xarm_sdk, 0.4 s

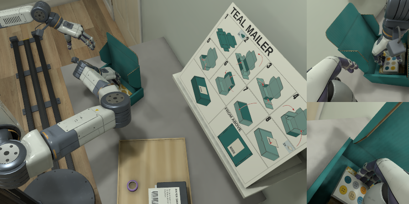R 552 92 38, 0 0 -100, 100 4 0, 51, tips 14 14 124, 21 80 125, 4 80 125, -12 80 122, -27 86 110. L 538 249 179, 11 -13 -98, -64 75 -18, 96, tips 15 12 123, 23 -105 124, 6 -106 126, -10 -41 66, -21 -39 60. Base. Camera 170 -659 1096, 37 41 -83, 74 -67 0
right.set_servo_cartesian([552.0, 92.1, 37.9, 179.9, 0.1, 92.2])
right.set_gripper_position(448)
right.move_thumb(14.4, 14.4, 124.3)
right.move_index(21.4, 79.8, 125.1)
right.move_middle(4.0, 80.3, 125.4)
right.move_ring(-12.4, 80.4, 121.9)
right.move_little(-27.3, 86.3, 110.1)
left.set_servo_cartesian([537.8, 249.5, 178.6, -169.9, -0.1, -139.8])
left.set_gripper_position(850)
left.move_thumb(15.2, 12.1, 122.8)
left.move_index(23.4, -105.5, 124.1)
left.move_middle(6.4, -106.1, 125.7)
left.move_ring(-9.6, -40.6, 66.3)
left.move_little(-21.4, -38.7, 59.8)
base.move(0.0, 0.0, 0.0)

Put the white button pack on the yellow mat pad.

right.set_servo_cartesian([551.7, 92.1, 27.8, 179.9, 0.0, 92.2])
right.set_gripper_position(318)
right.move_thumb(16.9, 53.4, 112.3)
right.move_index(20.7, 56.2, 120.1)
right.move_middle(4.7, 67.3, 122.2)
right.move_ring(-11.8, 74.0, 121.0)
right.move_little(-27.6, 87.7, 110.0)
left.set_servo_cartesian([537.9, 249.4, 178.7, -169.9, -0.1, -139.8])
left.move_thumb(15.2, 12.0, 122.8)
left.move_index(23.4, -105.6, 124.1)
left.move_middle(7.0, -105.9, 125.9)
left.move_little(-21.2, -38.6, 59.8)
